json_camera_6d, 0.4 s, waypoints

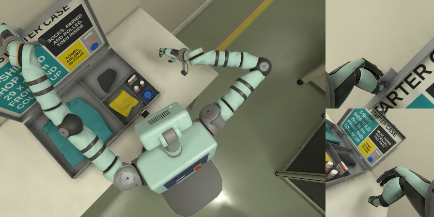R 14 -262 1105, -30 7 95, -82 -53 -22, 39, tips 13 13 104, 18 65 105, 3 65 106. L -577 -283 814, -40 -18 90, 59 70 41, 7, tips 13 -30 103, 18 -50 105, 3 -50 105. Base. Camera 1220, 0 -25 -97
{"right": {"position": [0.014, -0.262, 1.105], "rotation": [-0.491, 0.845, -0.213, -0.819, -0.531, -0.218], "gripper": 0.039, "thumb": [0.013, 0.013, 0.104], "index": [0.018, 0.065, 0.105], "middle": [0.003, 0.065, 0.106]}, "left": {"position": [-0.577, -0.283, 0.814], "rotation": [0.699, -0.694, 0.170, 0.592, 0.696, 0.407], "gripper": 0.007, "thumb": [0.013, -0.030, 0.103], "index": [0.018, -0.050, 0.105], "middle": [0.003, -0.050, 0.105]}, "base": [0.000, 0.000, 0.000]}

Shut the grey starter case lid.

{"right": {"position": [0.014, -0.262, 1.104], "rotation": [-0.491, 0.845, -0.213, -0.819, -0.531, -0.218], "gripper": 0.039, "thumb": [0.013, 0.014, 0.104], "index": [0.018, 0.065, 0.105], "middle": [0.003, 0.065, 0.105]}, "left": {"position": [-0.554, -0.262, 0.806], "rotation": [0.710, -0.684, 0.168, 0.590, 0.708, 0.387], "gripper": 0.000, "thumb": [0.013, -0.037, 0.101], "index": [0.017, -0.044, 0.103], "middle": [0.003, -0.046, 0.104]}, "base": [0.000, 0.000, 0.000]}
